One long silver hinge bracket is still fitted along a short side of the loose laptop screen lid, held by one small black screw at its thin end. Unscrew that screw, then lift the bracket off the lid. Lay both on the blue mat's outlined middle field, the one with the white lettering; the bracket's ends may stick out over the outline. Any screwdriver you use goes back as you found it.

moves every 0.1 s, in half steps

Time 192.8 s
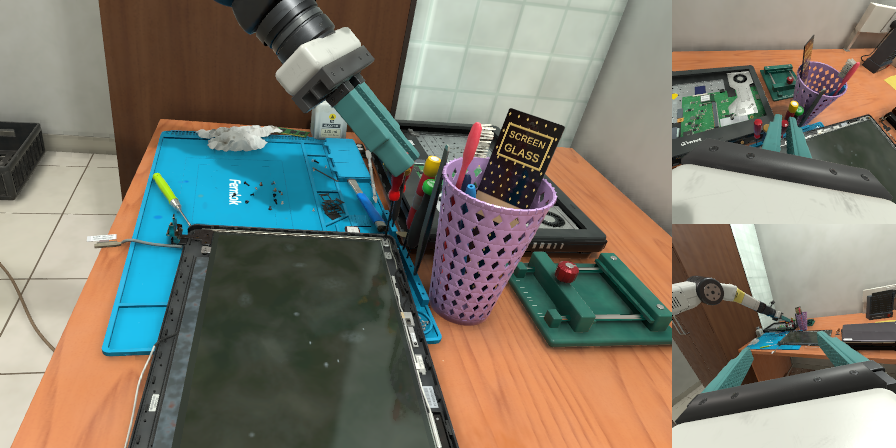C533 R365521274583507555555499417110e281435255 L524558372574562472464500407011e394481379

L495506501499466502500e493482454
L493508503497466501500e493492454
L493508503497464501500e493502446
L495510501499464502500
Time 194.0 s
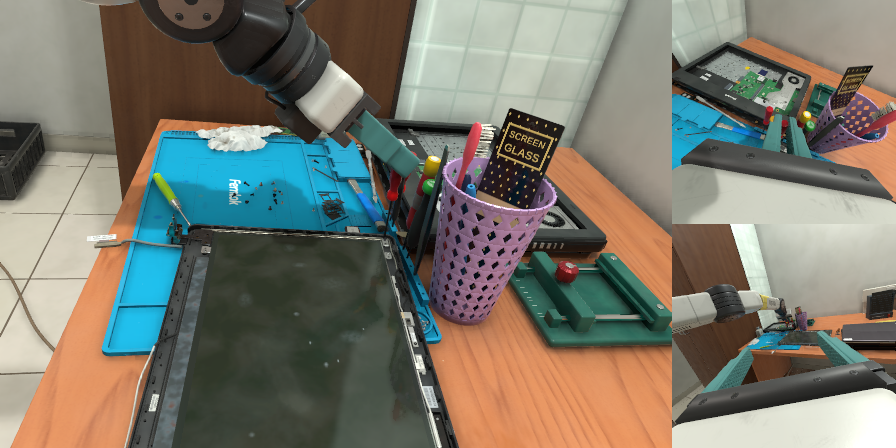C533 R365522274583507555555499417110e280435255 L524558374572562531540500408011e388502344

L495498501500478500500
L495490501498496499500
L500486500497516501500
L500488500499532502500
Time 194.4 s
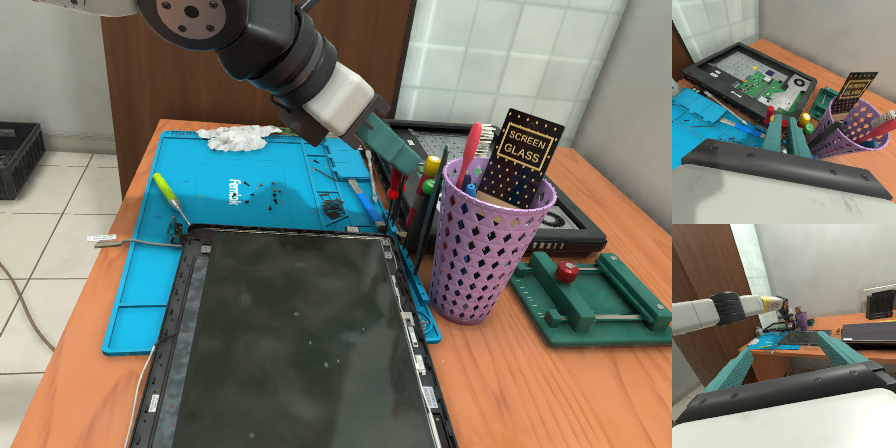C533 R365522274583507555555500417110e280435255 L524557374571562534544499410011e388503345

L497494501500538500500
L496500500500538500500e505428519
L496500500500538500500
L496500500500538500500
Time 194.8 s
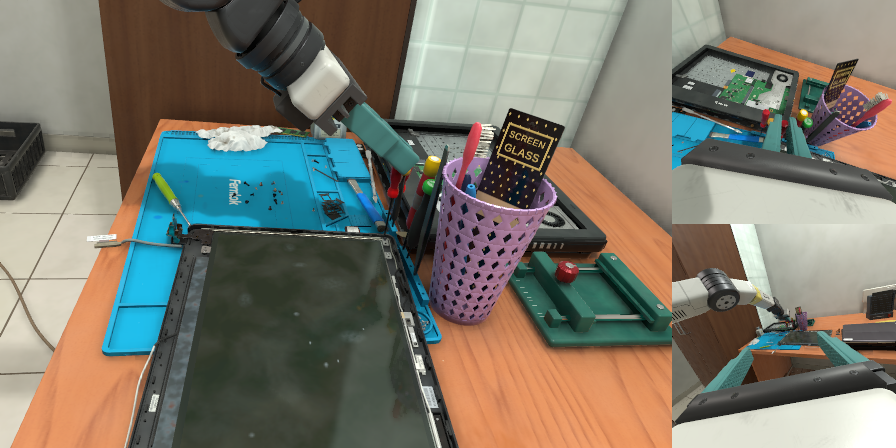C533 R365522274583507555555499417110e281435255 L524557374578562513517499402011e389486349

L496496495500538500500
L498496496499540502500
L498496496499544502500
L496496495500552500500
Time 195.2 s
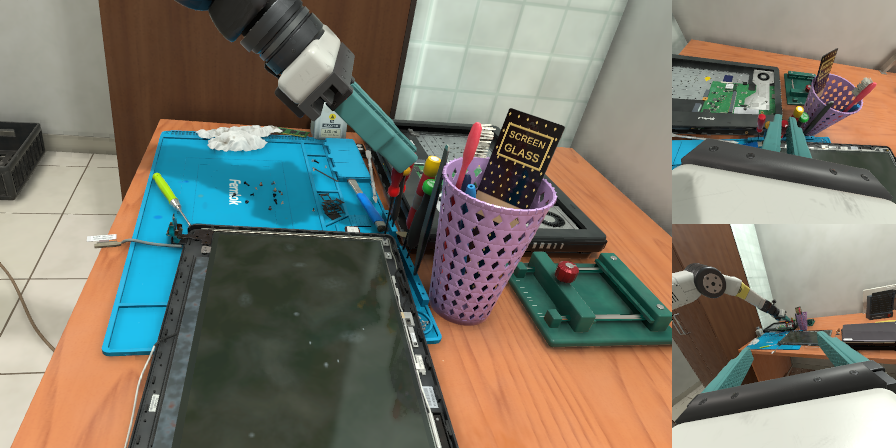C533 R365521274583507555555499417110e280435255 L524557373578562490489499401011e392476369

L495498492501556498500
L498498496500548500500
L494500499500538500500
L492502498500526500500
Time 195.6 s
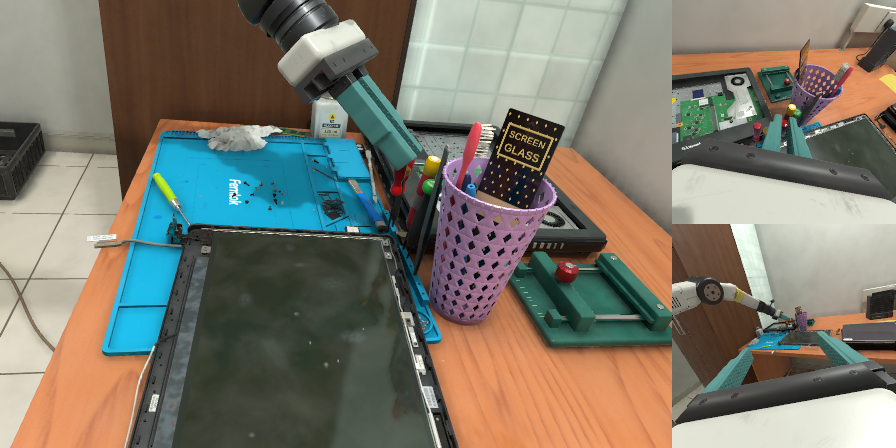C533 R366522274583507555555499417110e280435255 L524556372570562465455500410011e394483382

L492500498500516500500
L494500499500508500500
hold
hold
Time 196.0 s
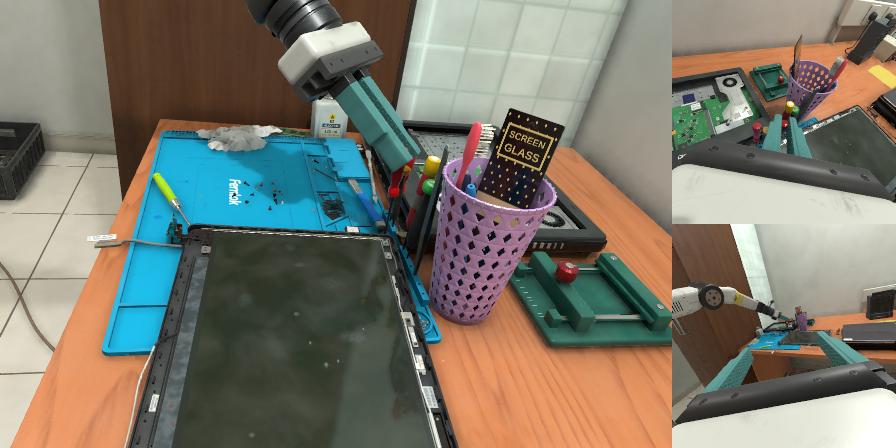C533 R366522274583507555555499417110e281435255 L524557372568562460449500414011e395487385

hold
L498506499
L498514499500498500500
L496510502498486499500
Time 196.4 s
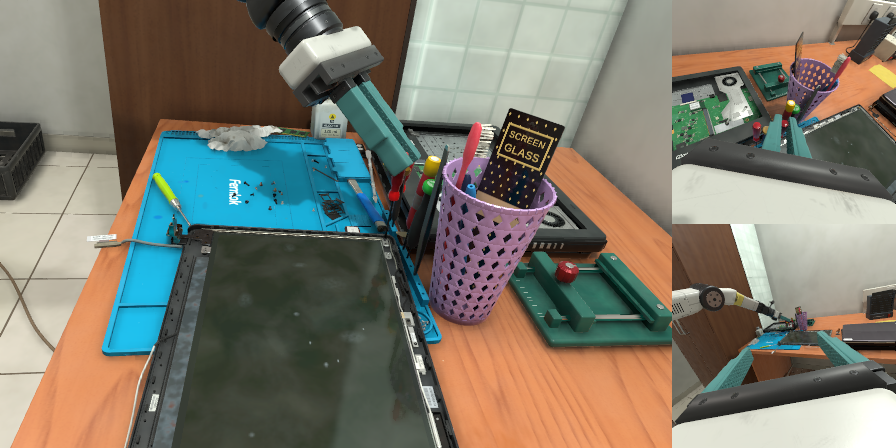C533 R365521274583507555555499417110e280435255 L524558372568562460449500414011e395488385

L496506502498472499500e495466457
L495506501500466500500
L494506499502466501500
L495506501499466502500
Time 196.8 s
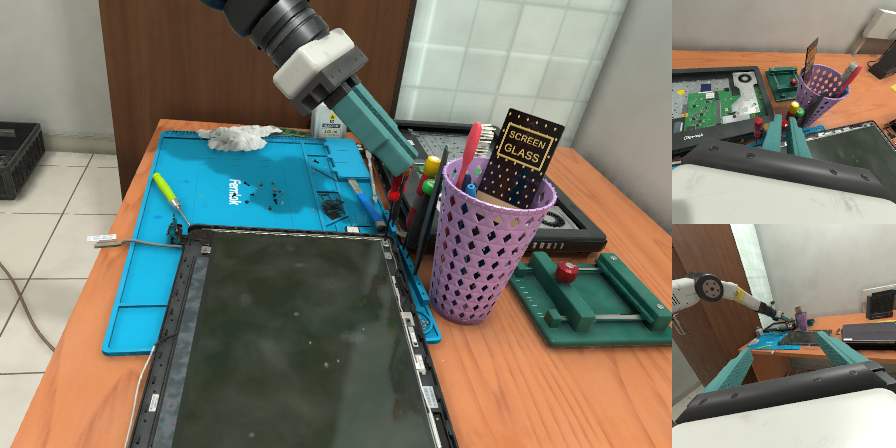C533 R365522274583507555555499417110e281435255 L524558372576561477470500405011e393479376

L496508502498464503500
L493508503499464502500
L493508503499466502500
L493510503499466502500
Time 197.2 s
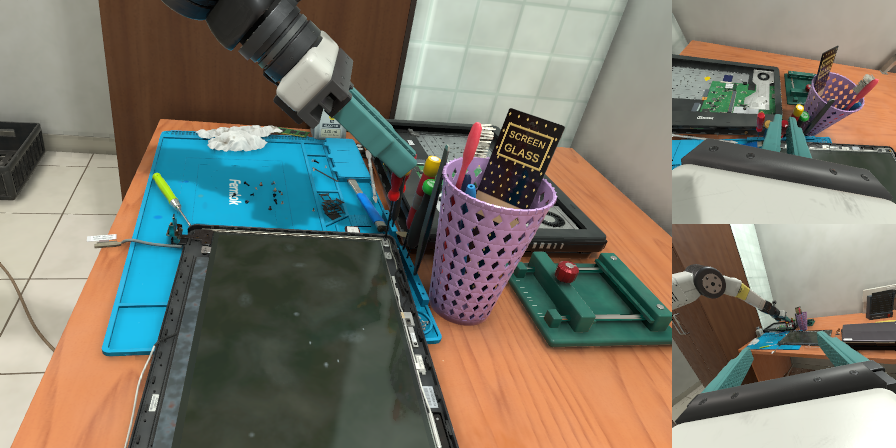C533 R365521274583507555555499417110e281435255 L524558373579561497496500400011e392477366

L493510503499464502500
L493510503499464502500
L493508503500464500500
L495508501500464500500
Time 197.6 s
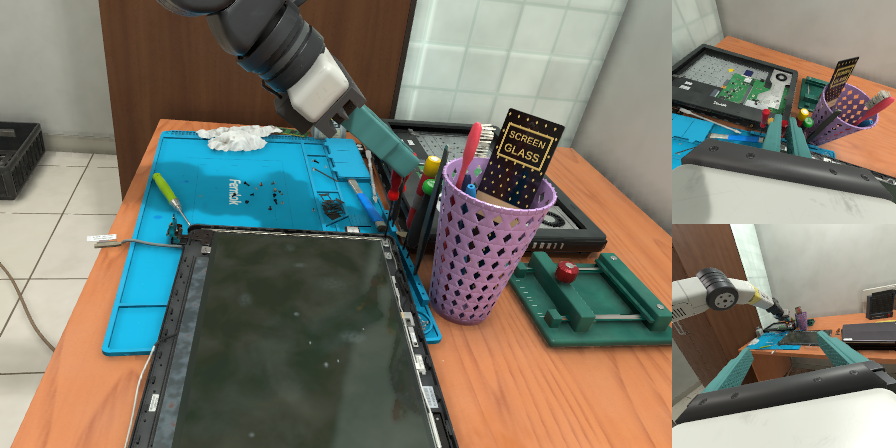C533 R365522274583507555555500417110e281435255 L524558374577562517522499403011e388490347

L495506501500464500500
L495506501500466500500
L495506501500468500500
L495498501500478500500
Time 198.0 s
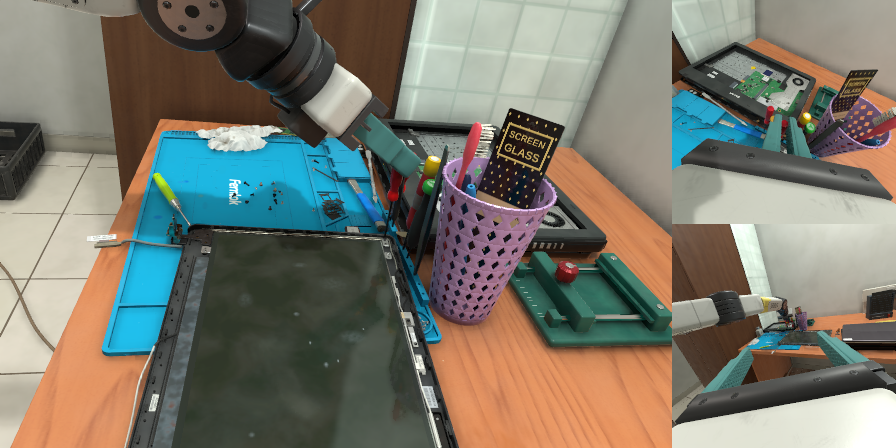C533 R365522274583507555555499417110e280435255 L524558374570561537546500411011e388505346

L495490501498496499500
L498486499498516499500
L497488501498532499500
L497494501500536500500
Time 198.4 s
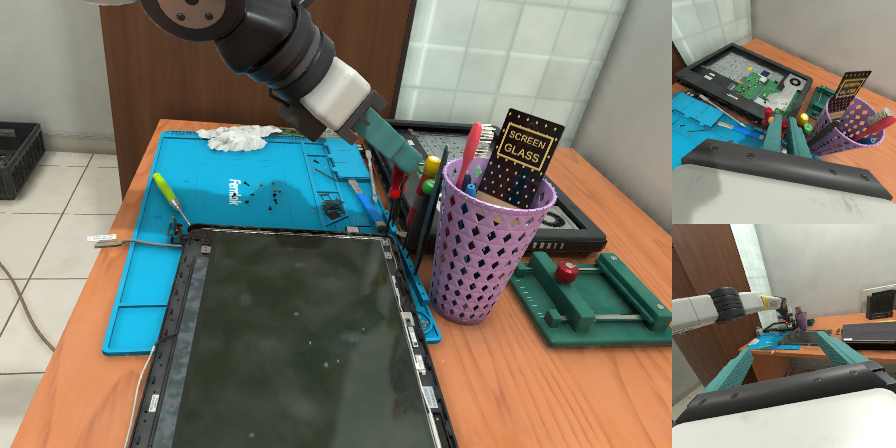C533 R365522274583507555555499417110e280435255 L524557374573561529538499407011e387499343

L496498500500536500500e505434522
L496500500500538500500
L496500500500538500500
L499496497501538503500
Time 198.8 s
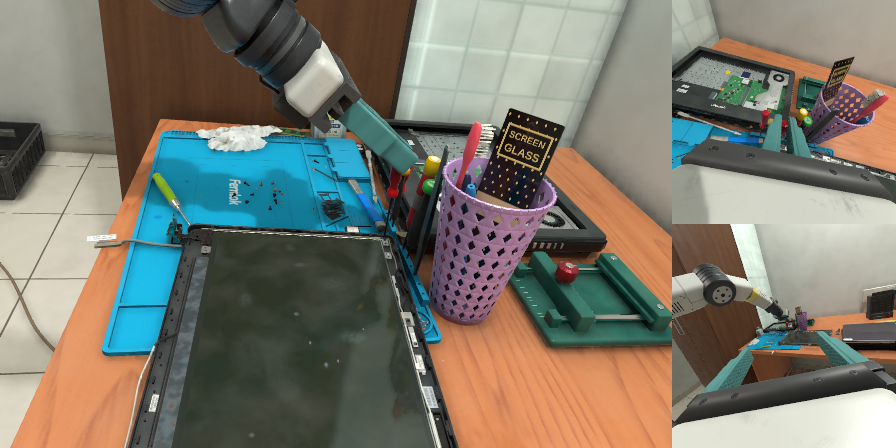C533 R365521274583507555555499417110e280435255 L524557374579561509512499401011e389482353

L499496495501540503500
L496496495500542500500
L498496496500548500500
L498498496500556500500
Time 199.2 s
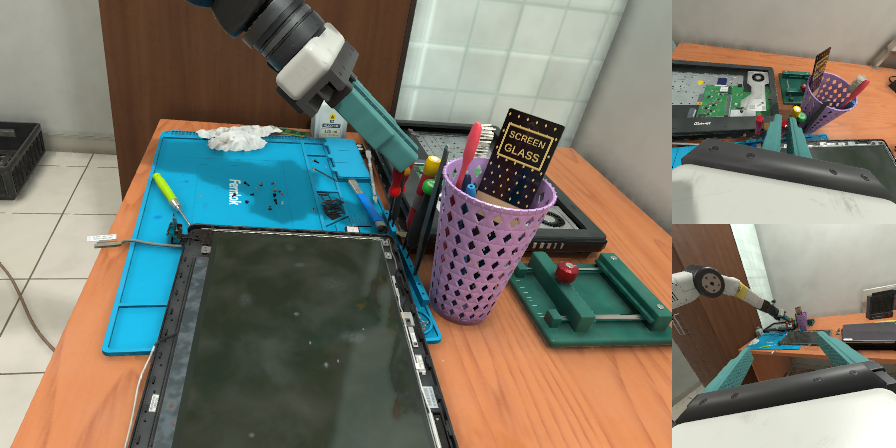C533 R365521274583507555555499417110e280435255 L524556372577562485481499402011e392476372

L495500497500552500500
L493500500498540499500
L493500500498528499500
L494500499500518500500
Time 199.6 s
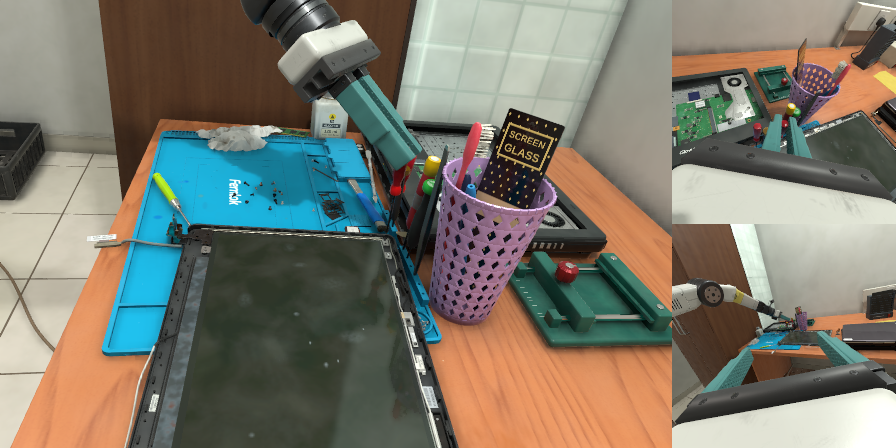C533 R366521274583507555555499417110e280435255 L524556372569561462452499412011e395485383

L494498499500510500500
hold
L496498500
hold
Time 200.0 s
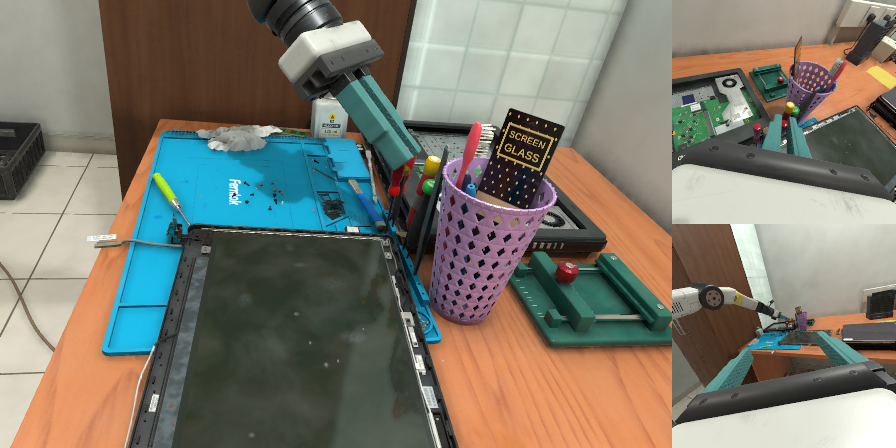C533 R366521274583507555555499417110e281435255 L524557372567561459449499414011e395487385

hold
hold
L497506501
L497514501500498500500
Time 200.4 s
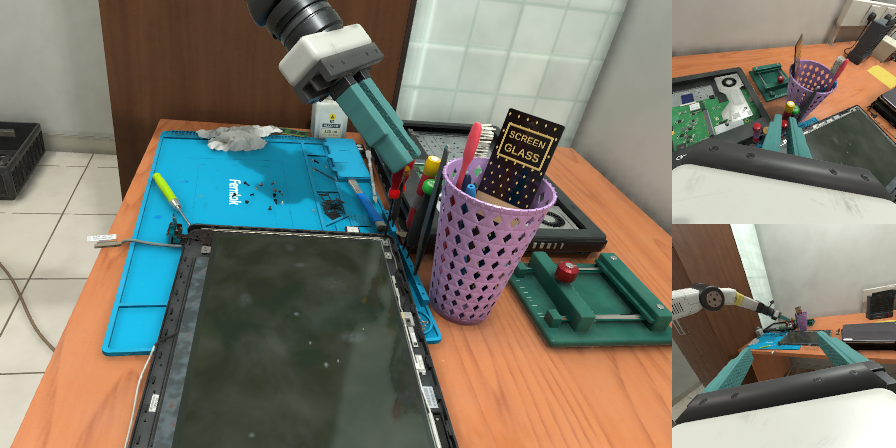C533 R366521274583507555555499417110e280435255 L524558372567561459449499414011e395488385

L497510501501486498500
L496506500501472498500e495464455
L496506500500466500500
L496506500499464502500
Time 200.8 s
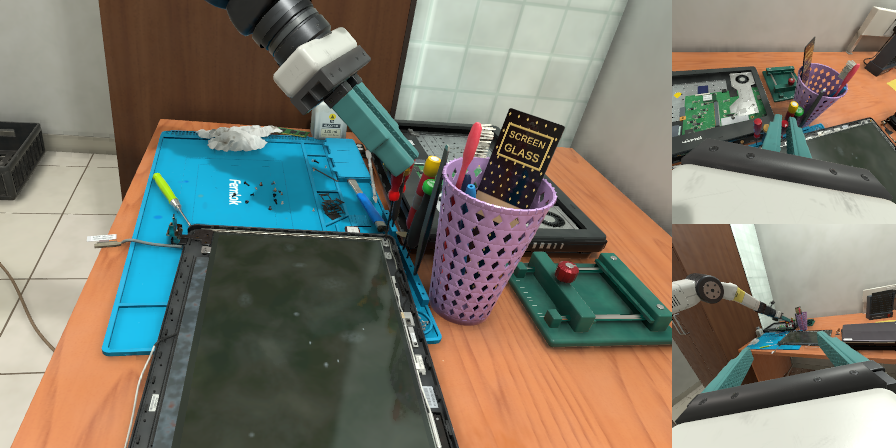C533 R365522274583507555555499417110e281435255 L524558372575561474467500406011e394481378

L495506501499464502500
L495508501499466502500
L495508501499466502500
L495508501499464502500
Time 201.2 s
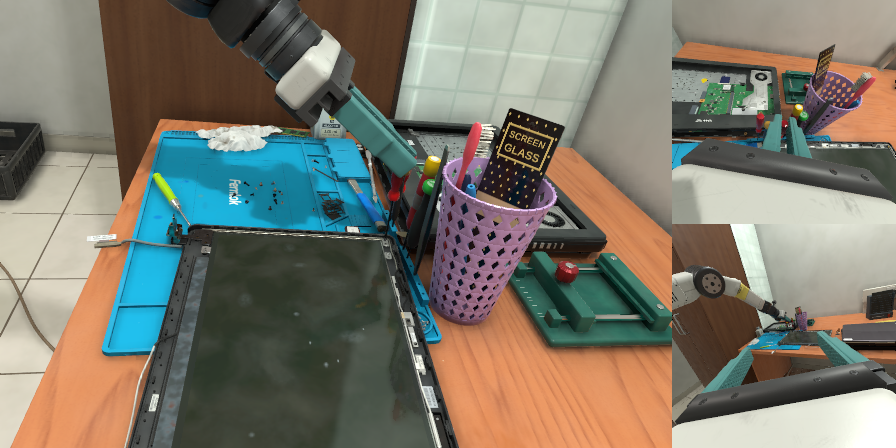C533 R365521274583507555555499417110e281435255 L524558373579561495493500400011e392476369

L492510505497464501500
L492510505497466501500
L493510503499466502500
L496508502499464502500
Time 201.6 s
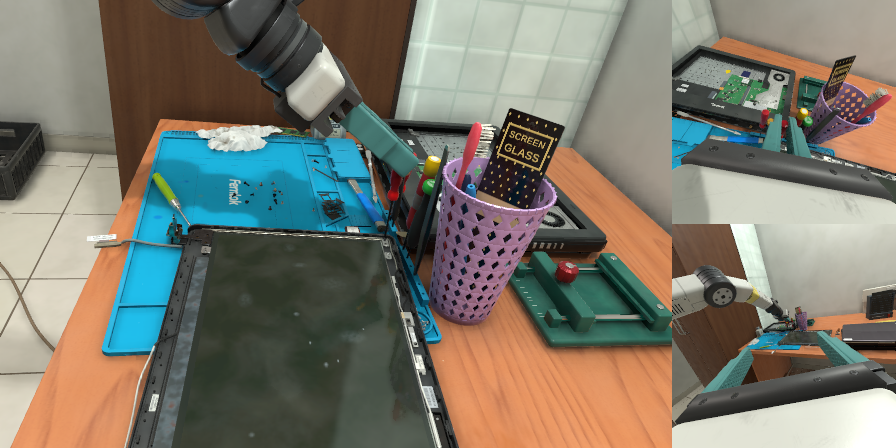C533 R365522274583507555555499417110e281435255 L524558374578561514519499402011e389485351

L495508501500464500500
L496506500500464500500
L496506500500464500500
L495504501500468500500
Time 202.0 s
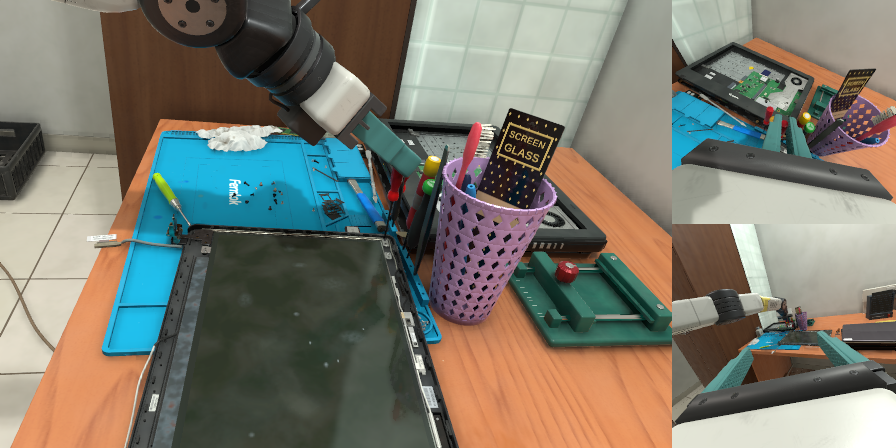C533 R365522274583507555555499417110e280435255 L524558374571561535544500410011e388503345

L493498500501480498500
L496490500498496499500
L500486500497516501500
L496488502498530499500
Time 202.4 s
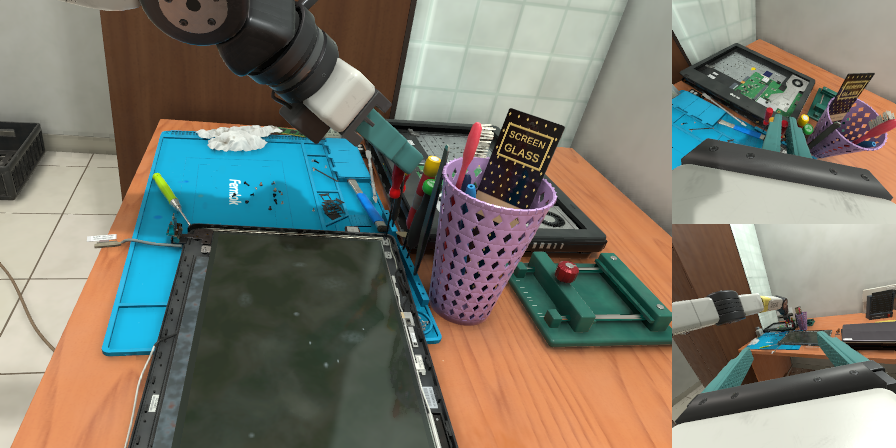C533 R365522274583507555555499417110e280435255 L524557374572562532541499409011e388503345

L496496500500536500500
L496498500500536500500e506434520
L496498502500536500500
L497500498502538501500
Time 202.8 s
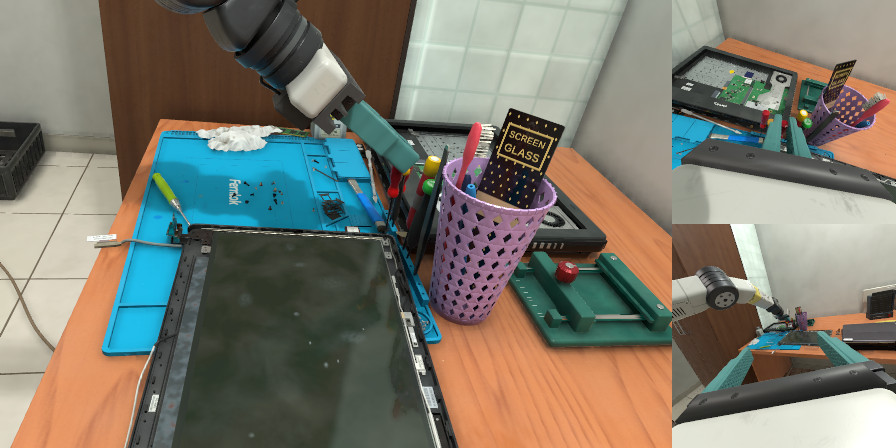C533 R365521274583507555555499417110e280435255 L524557374578561512516499401011e388487348

L498498496502538501500
L498496496499538502500
L498496496499540502500
L496496495500546500500
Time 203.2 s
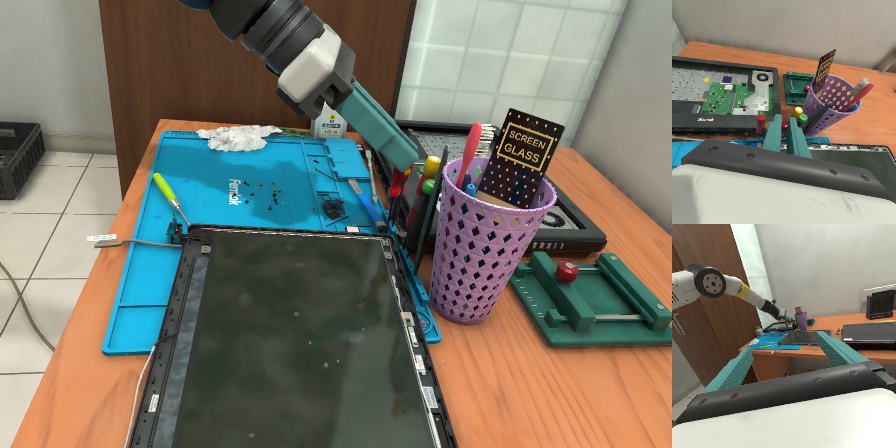C533 R365521274583507555555499417110e280435255 L524556373578562490488499401011e392476367

L497498493500554500500
L496498495500552500500
L492502498500544500500
L493502500498532499500
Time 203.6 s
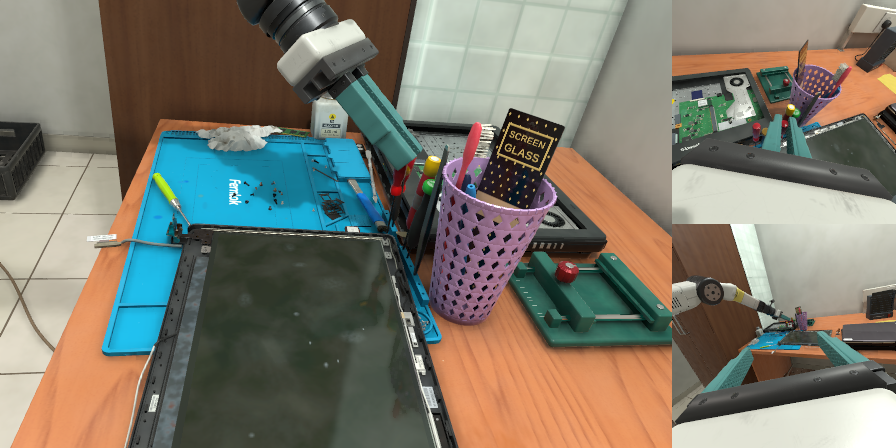C533 R366521274583507555555499417110e280435255 L524556372570561464455500411011e394482381

L494502499500520500500
L494500499500510500500
L494498499500504500500
hold
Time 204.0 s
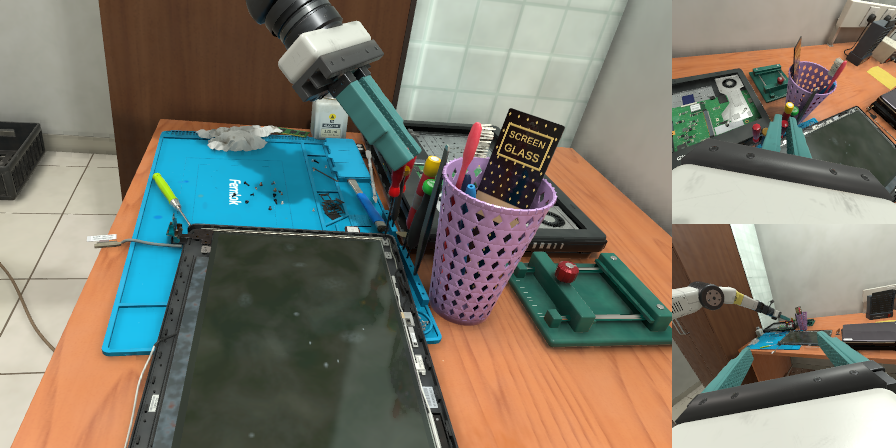C533 R366522274583507555555499417110e280435255 L524556372568561459449499414011e395487385

hold
L497508501
L499514502500498500500
L498510503498486499500
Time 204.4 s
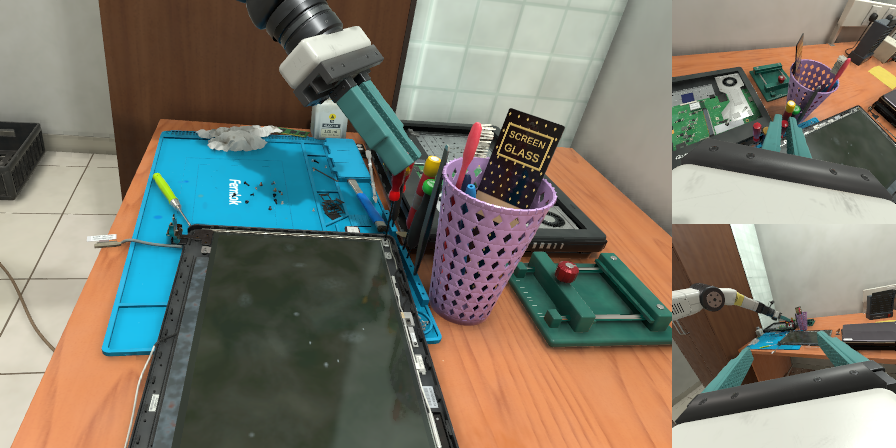C533 R365521274583507555555499417110e280435255 L524558372568561460450499413011e395488385

L496506500501472498500
L496506500502466501500e492462448
L495506501499466502500e493476449
L496506502499464502500e493484454
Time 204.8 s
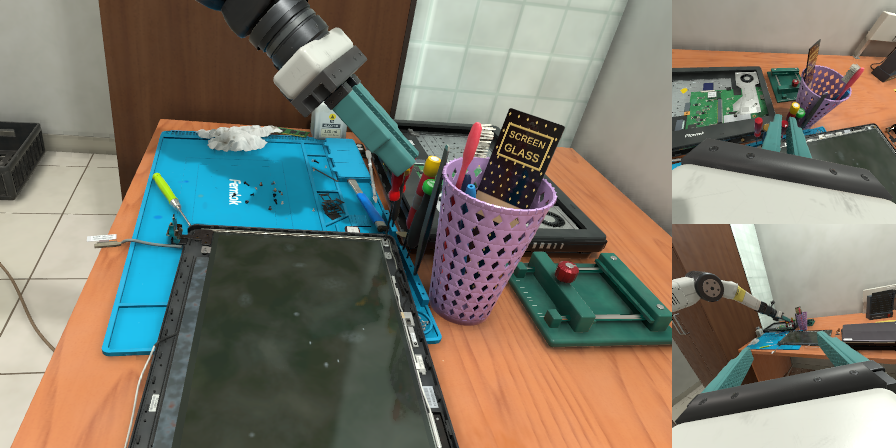C533 R365522274583507555555499417110e281435255 L524558373577561479473500404011e393479376

L495508501499464502500e493492454
L495508501499466502500
L493510503499466502500
L493510503499464502500
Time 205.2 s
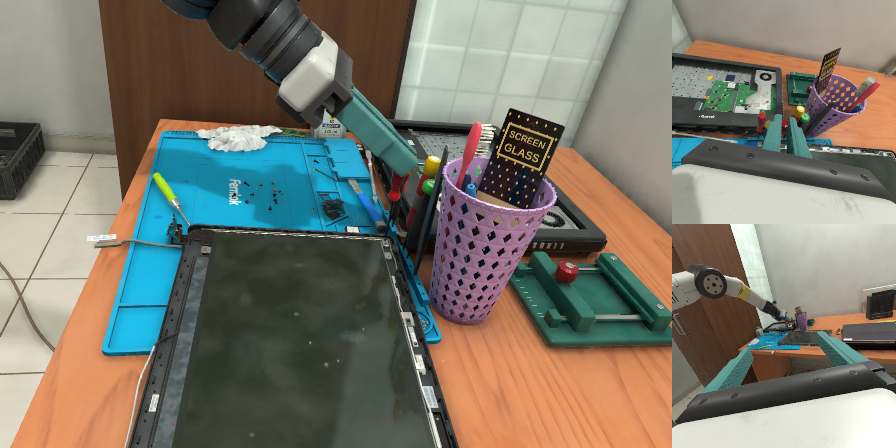C533 R365521274583507555555499417110e281435255 L524558373579561499500500400011e392477365

L493510503499464502500
L492510502500464500500
L493508500500464500500
L495508501500466500500
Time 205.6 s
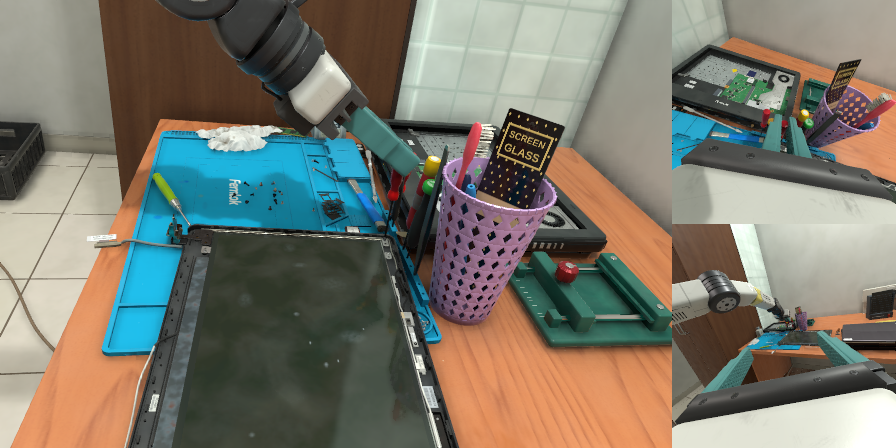C533 R365522274583507555555500417110e281435255 L524558374577561520526499403011e388490347

L496508500500466500500
L496506500500464500500
L496506500500466500500
L493498503498480499500
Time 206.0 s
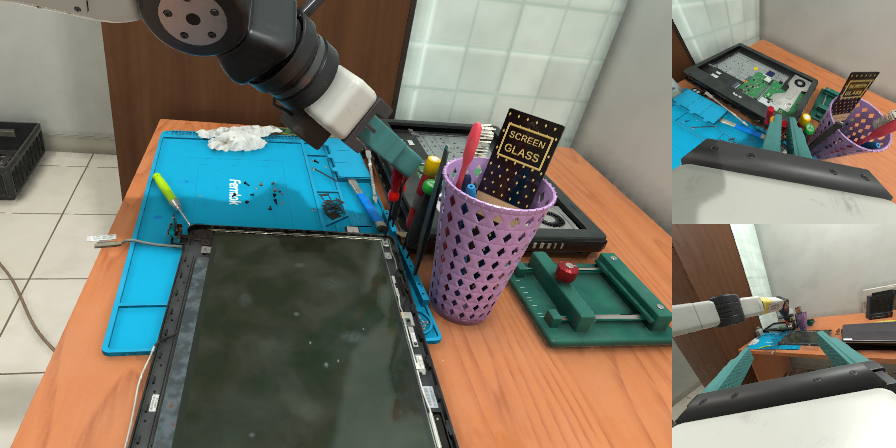C533 R365522274583507555555499417110e280435255 L524558374569561538548500412011e388506347

L495490501498496499500
L497488498498516499500
L498490499500532500500
L496494500500536500500e497442493
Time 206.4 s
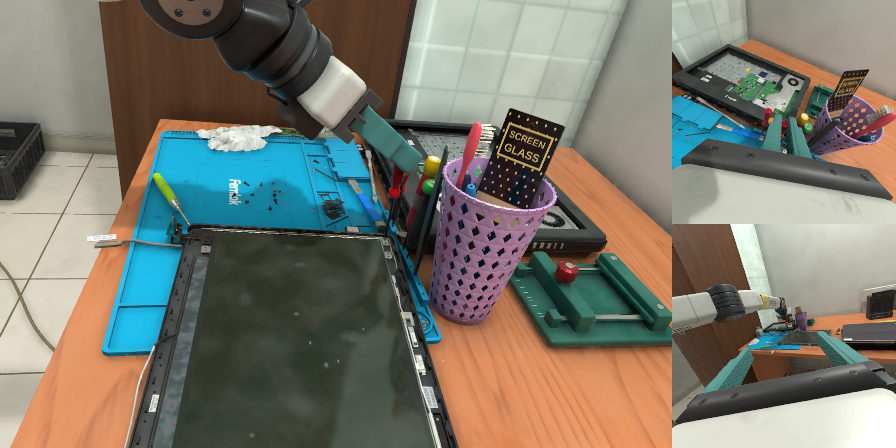C533 R365521274583507555555499417110e280435255 L524557374574561527535499406011e387500343

L496496500500536500500
L497500501500536500500
L497498501499536502500
L497498498499538502500
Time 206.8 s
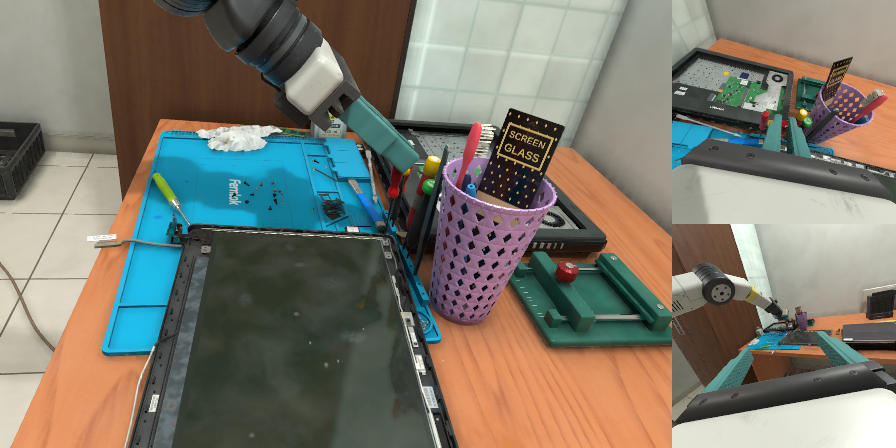C533 R365521274583507555555499417110e280435255 L524557374579561507509499400011e389483352

L496496495500538500500
L496496495500540500500e512484573
L496496495500546500500e513508564
L497498493500556500500
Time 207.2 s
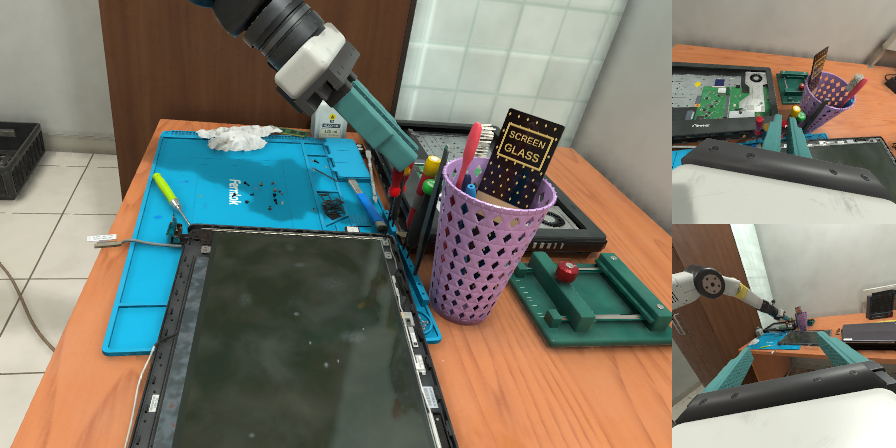C533 R365522274583507555555499417110e280435255 L524556372577561482478499402011e392476370

L498498496500552500500
L494502499500542500500
L493500496500530500500
L494500499500520500500
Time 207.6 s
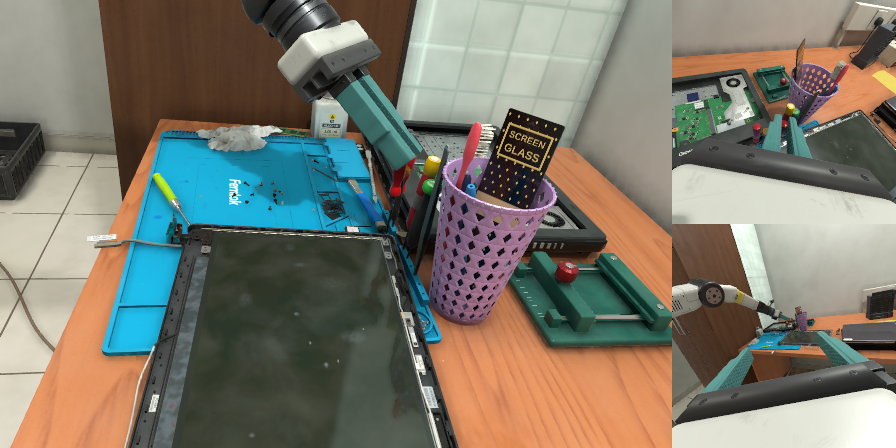C533 R366521274583507555555499417110e280435255 L524556372569561461452499412011e395484382

L496500500500512500500
L495500501
hold
hold
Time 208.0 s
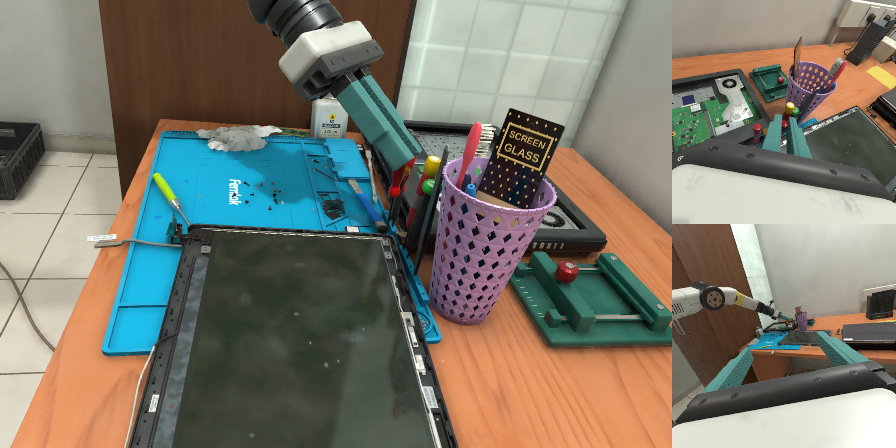C533 R366522274583507555555499417110e280435255 L524557372568561459449499414011e395487384

L497506498
L496514500498496499500
L497512501498484499500
L497506501500472500500
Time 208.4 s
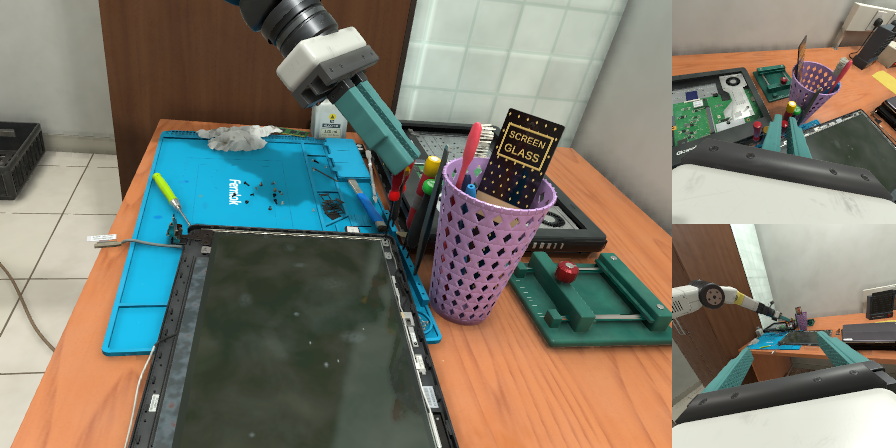C533 R365521274583507555555499417110e280435255 L524558372571560464456499410011e395486382

L495508501500466500500
L496508502499466502500
L496508502499466502500
L495508501499464502500
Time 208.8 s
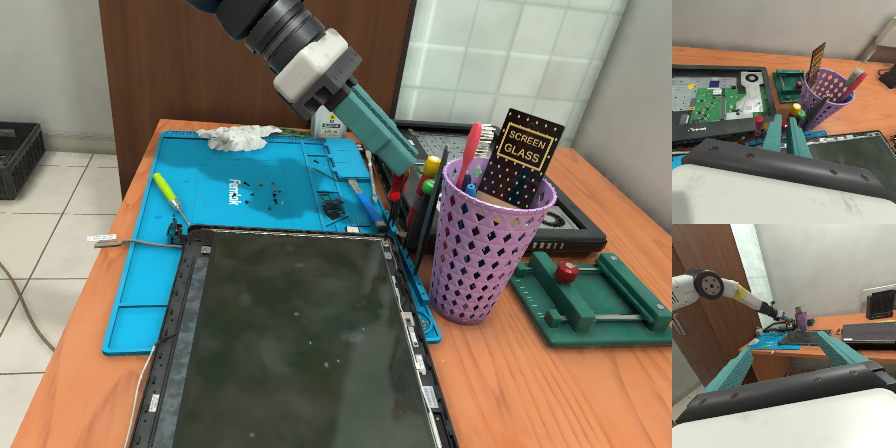C533 R365521274583507555555499417110e281435255 L524558373578560484480500402011e393477374

L493508503499464502500
L493510503499466502500
L493510503499466502500
L493512503499466502500
